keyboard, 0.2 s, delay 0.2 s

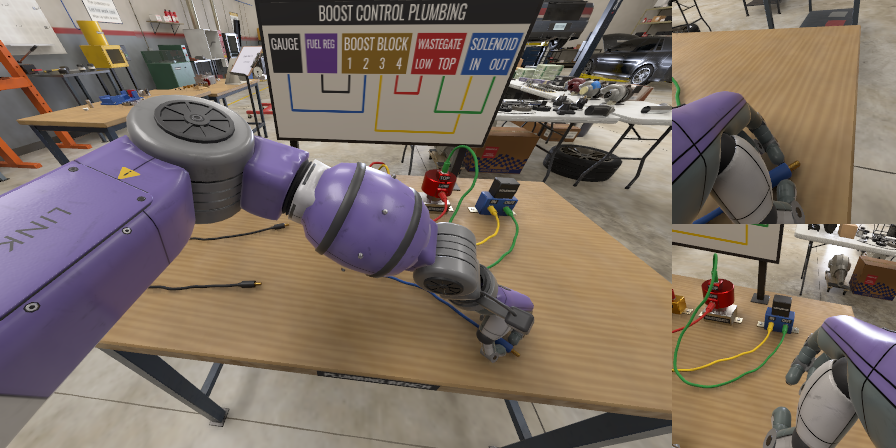R 433 188 185, -39 91 12, 28 0 96, 14, tips 17 27 106, 17 68 108, 6 44 74, -10 40 66. L 267 377 151, 19 91 -36, -89 0 -46, 10, tips 18 -29 106, 18 -62 107, 7 -45 63, -10 -43 55. Base. Camera 1228, 0 63 78, 100 0 0

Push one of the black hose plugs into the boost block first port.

R> x1 L> r19 z5 middle -1 0 5 ring 0 1 4
